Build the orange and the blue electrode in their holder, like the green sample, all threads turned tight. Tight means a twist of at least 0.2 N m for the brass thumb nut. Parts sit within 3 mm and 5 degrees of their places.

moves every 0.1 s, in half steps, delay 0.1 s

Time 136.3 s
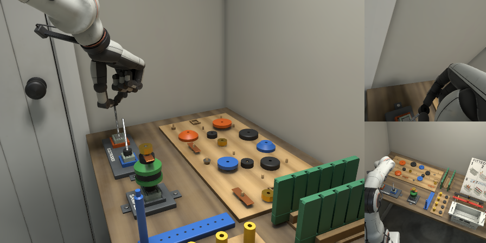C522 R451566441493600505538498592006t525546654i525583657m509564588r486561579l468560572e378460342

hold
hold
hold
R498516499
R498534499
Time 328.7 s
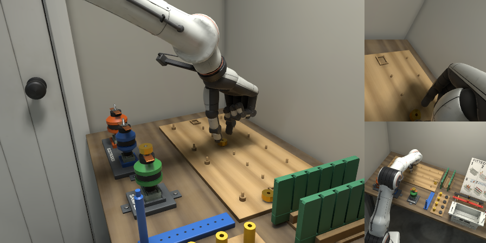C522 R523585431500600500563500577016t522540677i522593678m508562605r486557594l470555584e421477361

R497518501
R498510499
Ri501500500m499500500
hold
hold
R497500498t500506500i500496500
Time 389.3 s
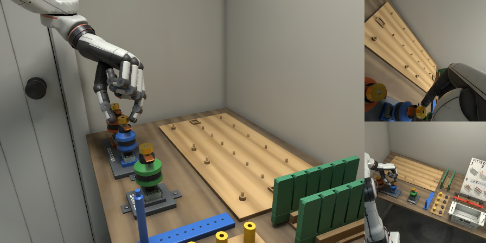C522 R462563414502587451600500504014t520542677i522592678m509563596r486558588l470555579e383462355

R500496493519500500500r500500503l500500503
R500494488531500501500m500500503r500500503
R500494488535500501500t501500500m499501503l500500502
R499494490535500501500l500501502
R502494489535500501500
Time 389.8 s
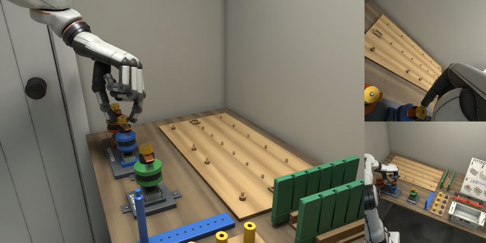C522 R462563413502596471600500504012t521542677i522592678m509560603r486558594l470554583e378460345

R503496488535500501500m500502502
R500496488535500501500
R499496490526500500500
R501498496513500499500
R501500498i500499500m499500500l501500500
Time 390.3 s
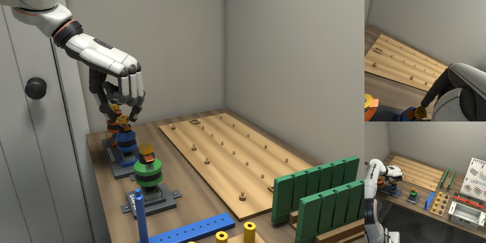C522 R462562412500600499600500504013t521542677i522591678m509562605r486558594l469555584e369461332

hold
hold
Rt500506500i501494500
Ri500494500m501500500
Rt500506500i500493500
Rt500504498i500495498
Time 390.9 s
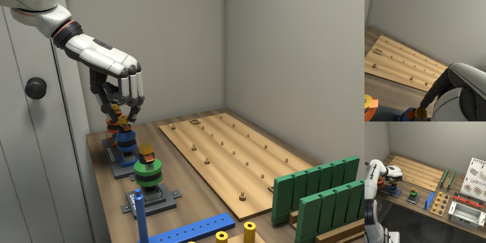C522 R462562413501600500600499504009t521545678i522588679m509562605r486558594l470555584e368461331

Rt500507497i501492497m500500497r500500497l500500498
Rt501512496i502489496m500499495r500500496l501500496
Rt501512497m500500495r500500496
Rm500500495r500500496l501501496
R500498500502500501500t501511497m500500496r500500496l501501496
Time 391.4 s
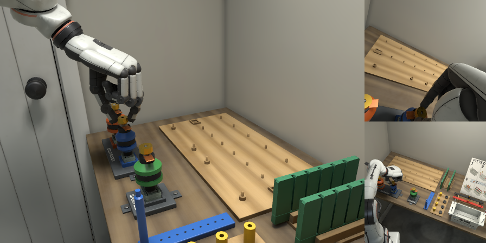C522 R462562413501600499600499504008t521545677i522587678m509562600r486557590l470556580e368461331

Rm500500496r499500496
Rm500500496r499501496l500501497
Rm500500496r500501496l500501497
Rm500500496r500501496l500501497
Rm500500496r500501497l500501497
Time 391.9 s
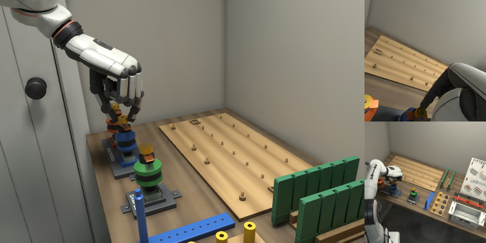C522 R462562413500600500600500504008t521545677i522587678m510562594r486558583l470558575e368461331

hold
Rm500502498r499502498l500501499
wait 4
Rt501506498i501494498m500500502r500500501l500500501
Rt500496500i500504500m500500503r500499503l500499502
Rt498495500i501505500m500499504r500499504l501499503
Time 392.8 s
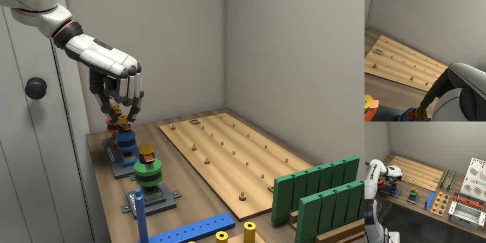C522 R462562413500600500600500504009t521545676i522587678m510564591r486560581l469559573e368461331

Rt493498500i507502500m500499504l501499503
Rt486503500i513497500r500500503
Rt484508500i515493500m500500502l501500502
Rt489509500i510492500m500500502r500500502
Rt498509500i503492499l500500502
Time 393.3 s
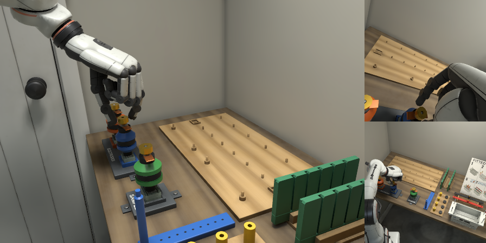C522 R462562413500600500600500504006t505547677i538586678m510563596r486559586l469558577e368461331

Rt505510499i496490498m500500502r500499501
Rt509511499i494489497r500499501
Rt509506500i495492498l501500501
Rt510505500i496493498r500500501
Rt511505499i495494498m500500501
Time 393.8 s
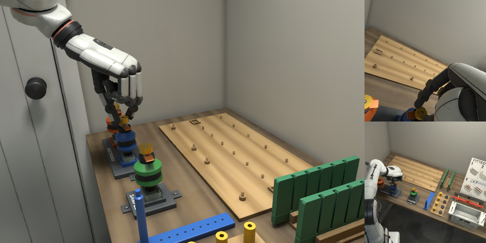C522 R462562413500600500600500504000t506552677i537580678m510563598r486558587l469558579e368461331

Rt511506498i494494497
Rt512507497i493494496
Rt513508497i493493496r500500501
Rt513509497i493492497
Rt511510497i494490497
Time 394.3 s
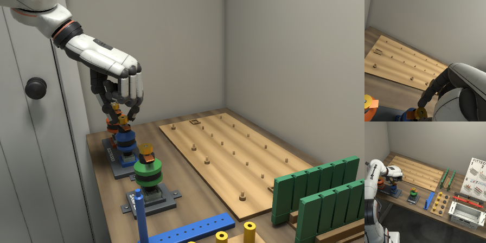C522 R462562413500600500600500504006t515546677i528586678m510563599r486558588l469558579e368461331

Rt509512496
Rt504500499i498501500
Rt502497500i499504500
Rt500496500i499505500
Rt495497500i503503500
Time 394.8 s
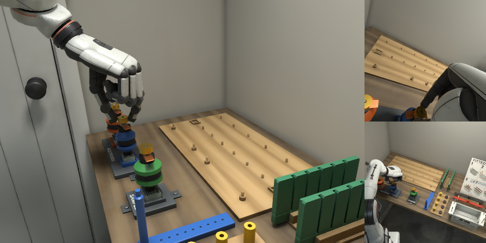C522 R462562413500600500600500504012t523543677i522589678m510563599r486558589l469558579e368461331

Rt488501500i511499500
Rt483506500i516494500
Rt484509500i514491500
Rt493509499i507491499
Rt502510499i499491498
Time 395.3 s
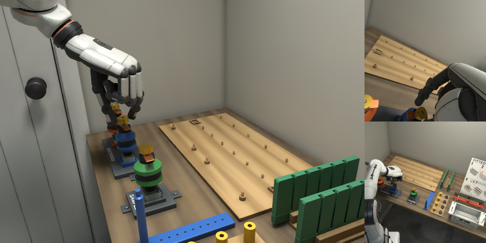C522 R462562413500600500600500504004t503548677i540584679m510563599r486558589l469558579e368461331

Rt508511499i494489497m500500501
Rt510507500i494492498
Ri495493498
Rt510506499i495494498
Rt511506498i495494497
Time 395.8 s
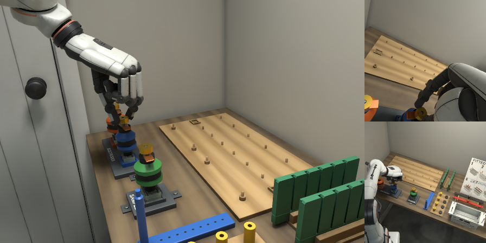C522 R462562413500600500600500504000t506552677i536580678m510563600r486558589l469558579e368461331

Rt513506498i494494497
Rt513507497i493493496
Rt514508497i493492496
Rt513510497i494491497
Rt510512497i496490497
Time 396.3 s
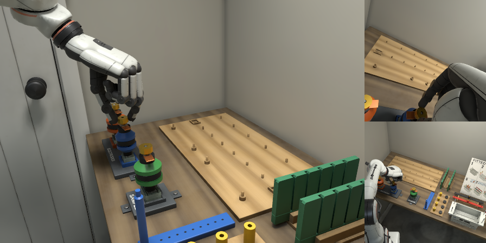C522 R462562413500600500600500504008t518545677i526586678m510563600r486558589l469558579e368461331

Rt503500499i496501500
Rt501498500i498503500
Rt500496500i499505500
Rt498497500i501503500
Rt491499500i508501500
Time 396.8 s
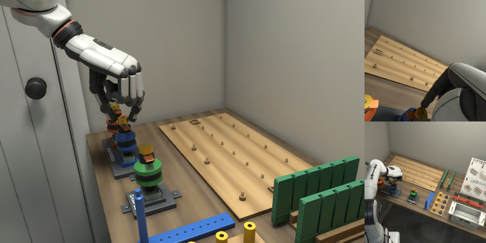C522 R462562413500600500600500504013t523542677i522590678m510563600r486558589l469558579e368461331

Rt484504500i514496500
Rt483508500i516492500
Rt489509499i510491499
Rt499510499i502491499
Rt507511499i496490498
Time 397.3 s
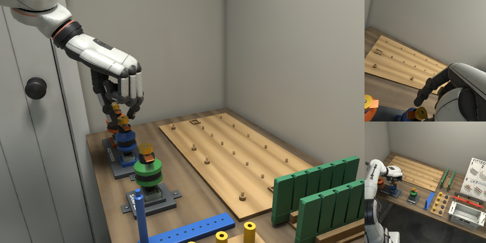C522 R462562413500600500600500504001t503550677i540582678m510563600r486558589l469558579e368461331

Rt509511499i494489497
Rt509506500i495493498
Rt510506499
Rt511505499i494494497
Rt512506498i494494497
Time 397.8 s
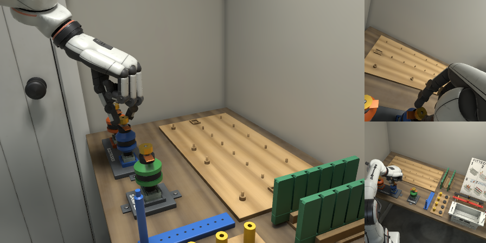C522 R462562413500600500600500504000t507551677i536581679m510563600r486558589l469558579e368461331

Rt513507497i493493496
Rt513508497i493492496
Rt512509497i493491497
Rt511511497i495490497
hold
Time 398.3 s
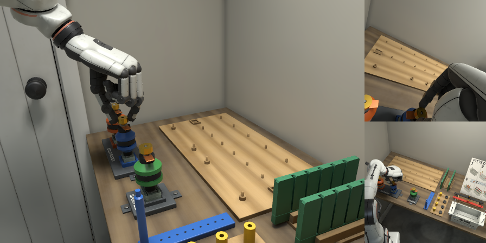C522 R462562413500600500600500504008t519545677i525586679m510563600r486558589l469558579e368461331

Rt503499500i498501500
Rt501496500i498504500
Rt500496499i499505499
Rt494498499i505503499
Rt486502500i512499500
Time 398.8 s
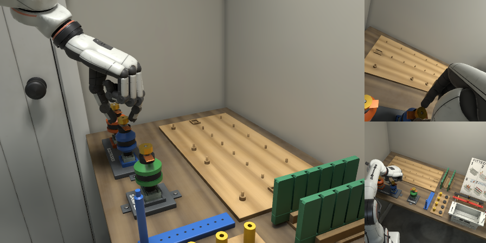C522 R462562413500600500600500504014t523541677i522590678m510563600r486558589l469558579e368461331

Rt482507500i516493500
Rt485509500i513491500
Rt495510500i505491500
Rt504511499i497490498
Rt510511499i494489497
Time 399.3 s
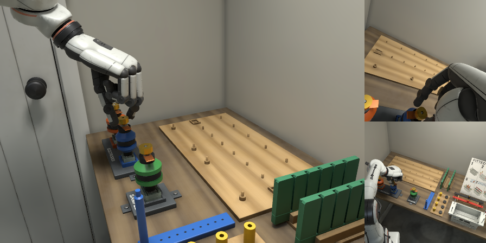C522 R462562413500600500600500504000t503552677i540581678m510563600r486558589l469558579e368461331

Rt510506500i495493498
R499500497t510505500
Rt510505499i495494498
Rt511505498i494493497
Rt512506497i493493496
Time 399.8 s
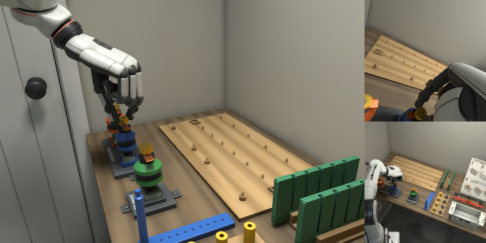C522 R462562413500600500600500504000t508551677i535582679m510563600r486558589l469558579e368461331

Rt513507497i493493496
R500500500t513509497i493492497
Rt512511497i494491497
Rt510512497
Rt504500500i497501500
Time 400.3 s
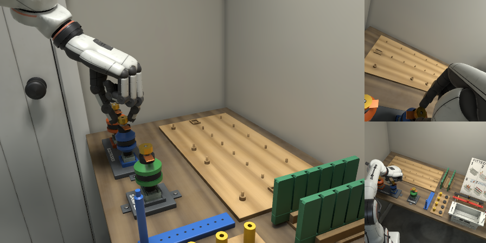C522 R462562413500600500600500504008t520545677i523586678m510563600r486558589l469558579e368461331

Rt502497499i499504500
Rt500496499i499505500
Rt497497500i503503500
Rt489500500i509500500
Rt483505500i515495500
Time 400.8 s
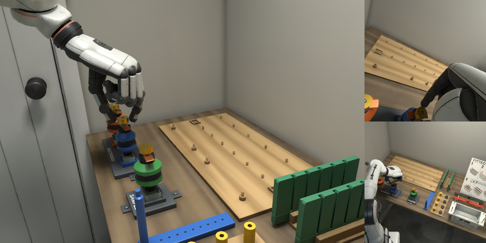C522 R462562413500600500600500504015t521541677i524591679m510563600r486558589l469558579e368461331

Rt483509500i515492500
Rt491509500i508491499
Rt501510499i500491498
Rt508511499i495489498
Rt509510499i494490498
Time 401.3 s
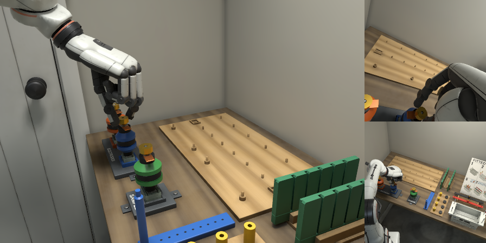C522 R462562413500600500600500504000t504553676i539580678m510563600r486558589l469558579e368461331

Rt509506500i495493498
Rt510506499i495493497
Rt512506499i495494497
Rt512506498i494493497
Rt513507497i493493496
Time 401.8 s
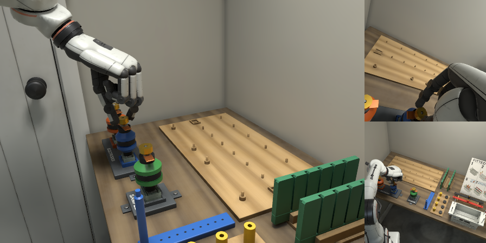C522 R462562413500600500600500504002t509550677i534583679m510563600r486558589l469558579e368461331

Rt512508497i492492496
Rt511510496i493491496
Rt510511497i496490497
hold
Rt503499499i499502500
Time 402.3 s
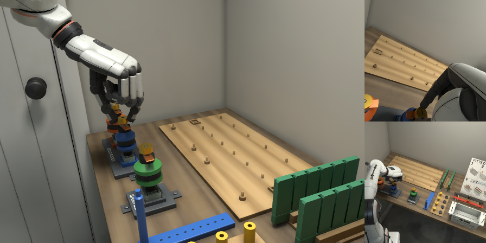C522 R462562413500600500600500504008t522545677i523586678m510563600r486558589l469558579e368461331

Rt501496500i499505500
Rt499496500
Rt492498500i506502500
Rt485503500i513497500
Rt482508500i516493500
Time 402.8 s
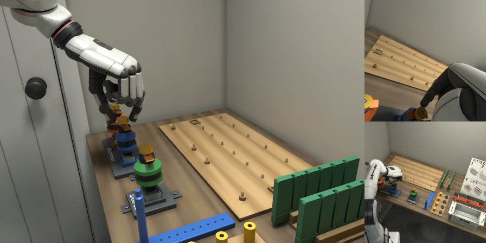C522 R462562413500600500600500504014t518541677i526591678m510563600r486558589l469558579e368461331

Rt488510500i512491500
Rt497510499i504491499
Rt505510499i496490498
Rt509510499i494489497
Rt510506500i495493498
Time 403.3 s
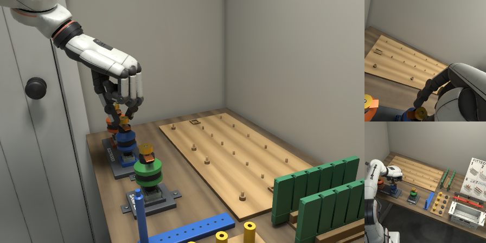C522 R462562413500600500600500504000t505553676i538579678m510563600r486558589l469558579e368461331

hold
Rt511505499i495494497
Rt511506498i493494497
Rt512506497i492494496
Rt513507497i493493496
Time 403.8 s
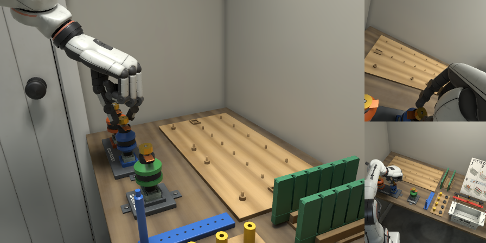C522 R462562413500600500600500504003t510549677i533583679m510563600r486558589l469558579e368461331

Rt513509497i494491497
Rt512511497i495490497
Rt510512497
Rt504500500i498501500
Rt501497499i499504500
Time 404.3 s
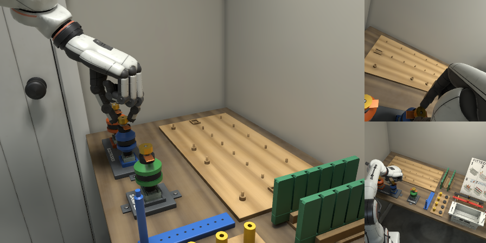C522 R462562413500600500600500504008t522545677i523587678m510563600r486558589l469558579e368461331

Rt500496499i499504500
Rt495497500i503503500
Rt487501500i510499500
Rt482506500i516494500
Rt484509500i514491500
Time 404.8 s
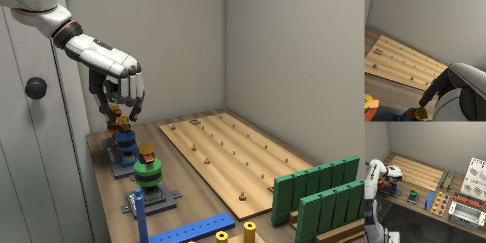C522 R462562413500600500600500504013t514542677i530590679m510563600r486558589l469558579e368461331

Rt493509500i507492499
Rt503510499i499491498
Rt509511499i495489497
Rt510507500i494492498
hold
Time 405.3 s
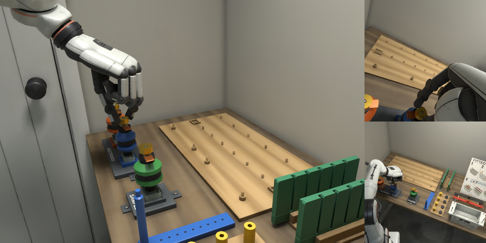C522 R462562413500600500600500504000t505553677i538579678m510563600r486558589l469558579e368461331

Rt510506499i495493497
R499502497t511506498i494493497
Rt512506498i493493497
Rt513507497i493493496
Rt512509497i493492496
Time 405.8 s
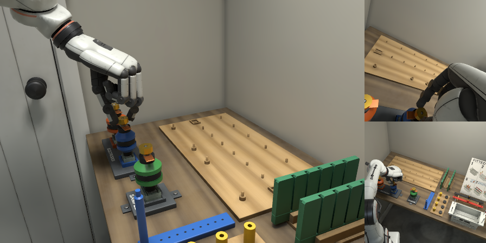C522 R462562413500600500600500504005t511548677i531584679m510563600r486558589l469558579e368461331

R500500500t512511497i494491497
Rt510511496i496490497
Rt504500499i497500500
Rt502498500i499502500
Rt501496500i499505500
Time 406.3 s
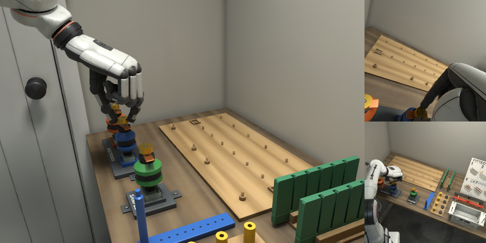C522 R462562413500600500600500504010t522544677i522587679m510563600r486558589l469558579e368461331

Rt498497500i501504500
Rt491499500i508501500
Rt484504500i514496500
Rt483508500i516492500
Rt489509499i510491499
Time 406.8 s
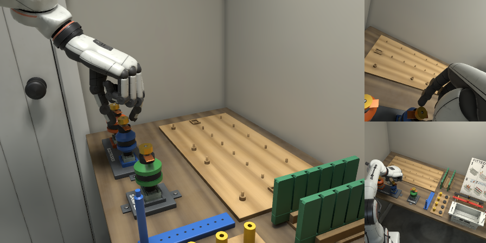C522 R462562413500600500600500504011t510543677i534588679m510563600r486558589l469558579e368461331

Rt499510499i502491498
Rt507511499i496490498
Rt509511499i494489498
Rt509506500i495493498
Rt510505499i495494497
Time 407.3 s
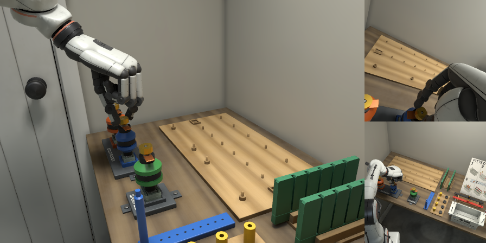C522 R462562413500600500600500504000t505553677i538579678m510563600r486558589l469558579e368461331

Rt511505499i495494497
Rt512506498i494494497
Rt512507498i493493497
Rt513508497i493493496
Rt512509497i493491497
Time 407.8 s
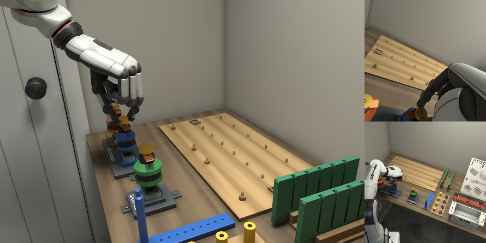C522 R462562413500600500600500504005t513547677i530585679m510563600r486558589l469558579e368461331

Rt511511497i494490497
Rt509512497
Rt504499500i498501500
Rt502496499i500504499
Rt500496499i500504499
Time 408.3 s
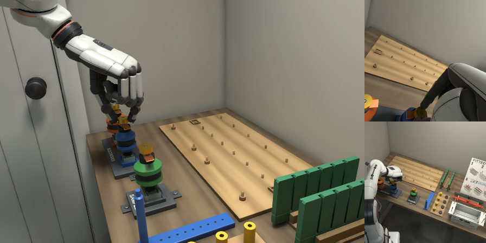C522 R462562413500600500600500504010t523544677i522588679m510563600r486558589l469558579e368461331

Rt494498500i505503500
Rt486502500i512499500
Rt482507500i516493500
Rt485509500i513491500
Rt495509500i505491500
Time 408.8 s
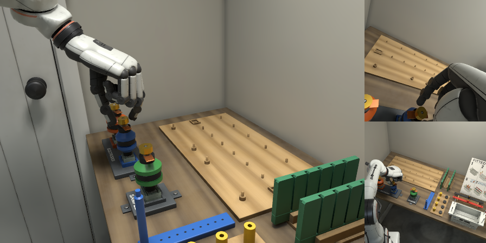C522 R462562413500600500600500504008t506545677i537586678m510563600r486558589l469558579e368461331

Rt504510499i497490498
Rt509511498i494489497
Rt510507500i495492498
Ri496493498
Rt511505499i495494497
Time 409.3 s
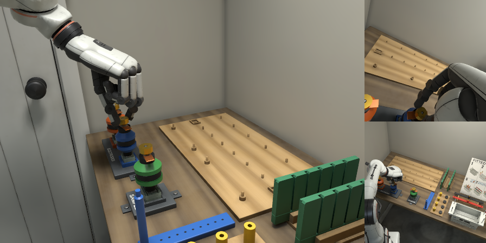C522 R462562413500600500600500504000t506553677i537580678m510563600r486558589l469558579e368461331

Rt512506498i494494497
Rt513506498i493494497
Rt513507497i492493496
Rt514509497i493492496
Rt512511497i494490497
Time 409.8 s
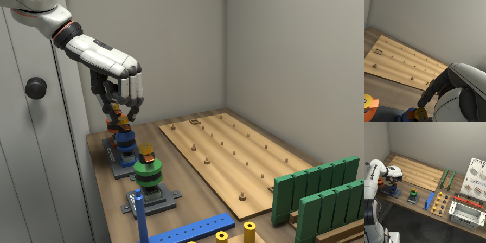C522 R462563413500600500600500504007t515546677i528586678m510563600r486558589l469558579e368461331

hold
Rt503500499i497500500
Rt501497499i499503499
Rt501496499i499505499
Rt497497500i502503500
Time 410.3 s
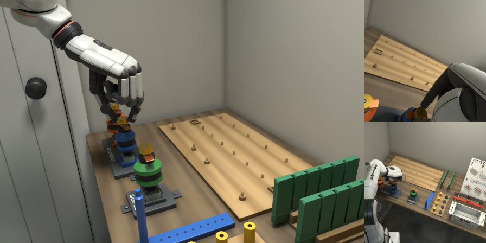C522 R462562413500600500600500504011t523543677i522589678m510563600r486558589l469558579e368461331

Rt489500500i509500500
Rt483505500i515495500
Rt483509500i515492500
Rt491509500i509492500
Rt501510500i501491499
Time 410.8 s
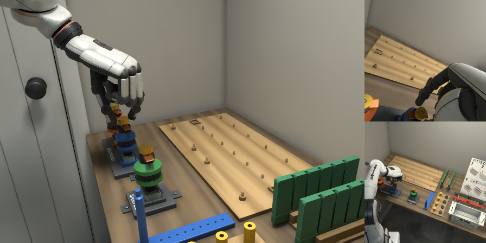C522 R462562413500600500600500504005t503547677i539585678m510563600r486558589l469558579e368461331

Rt508511499i495489498
Rt509510499i494489497
Rt509506500i495493498
Rt510505499i495494497
Rt511505498i494494497
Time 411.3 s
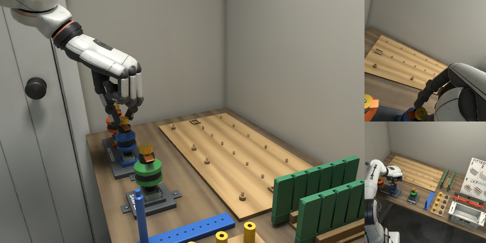C522 R462562413500600500600500504000t506552677i537580679m510563600r486558589l469558579e368461331

Rt512506498i493494497
Rt513507498i493493497
Rt513508497i493492496
Rt512510496i494491496
Rt510511496
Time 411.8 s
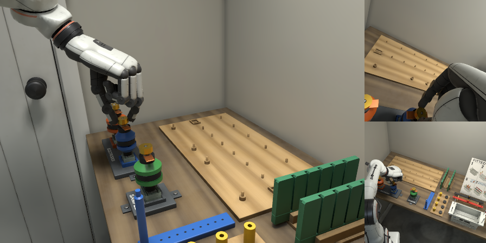C522 R462563413500600500600500504007t517545677i526586678m510563600r486558589l469558579e368461331

R500500500t508513496i498490497
Rt503499500i498502500
Rt501496500i498505500
Rt499496500i500505500
Rt492499500i506502500
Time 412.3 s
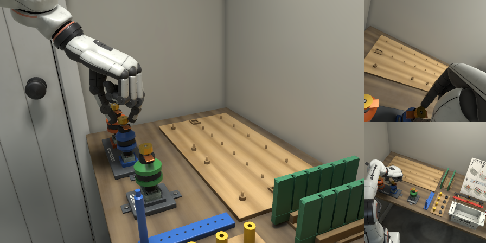C522 R462563413500600500600500504013t523542677i522590678m510563600r486558589l469558579e368461331

Rt485503500i514497500
Rt482508500i516493500
Rt488509500i512491500
Rt497510499i503491499
Rt506511499i497490498
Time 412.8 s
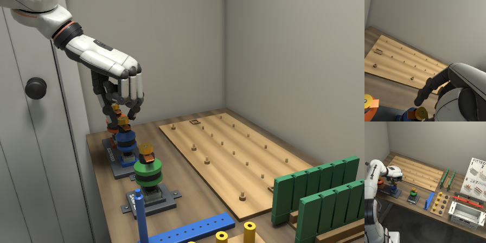C522 R462563413500600500600500504003t503549677i540583678m510563600r486558589l469558579e368461331

Rt509511498i494489497
Rt510506500i495493498
Ri495493498
Rt511505499i495494497
Rt512506498i494494497
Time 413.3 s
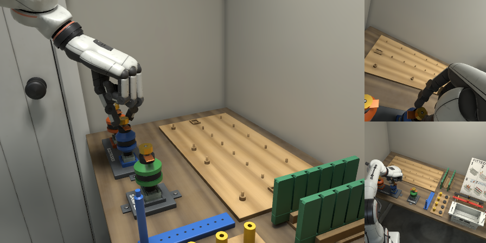C522 R462563413500600500600500504000t507552677i536580679m510563600r486558589l469558579e368461331

Rt513506498i493494497
Rt513507497i492493496
Rt513509497i493491496
Rt512511497i494490497
Rt509512496
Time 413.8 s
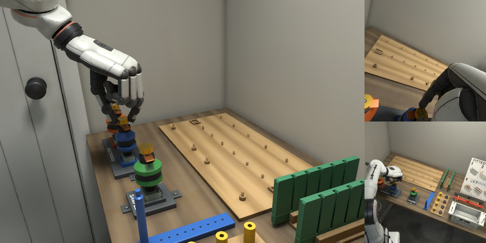C522 R462563413500600500600500504008t519545677i525586678m510563600r486558589l469558579e368461331

Rt503500499i498501500
Rt501496500i500504500
Rt500496500i500505500
Rt495497500i503503500
Rt487501500i510499500
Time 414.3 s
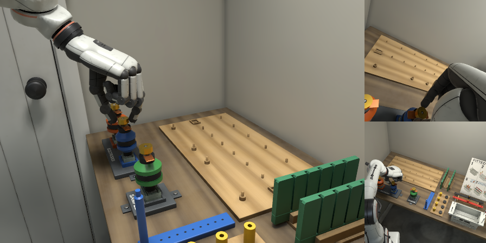C522 R462563413500600500600500504014t523542677i522591679m510563600r486558589l469558579e368461331

R499500497t482506500i516494500
Rt484509500i515491500
Rt493509499i507491499
Rt503510499i499491498
Rt509511499i494489497
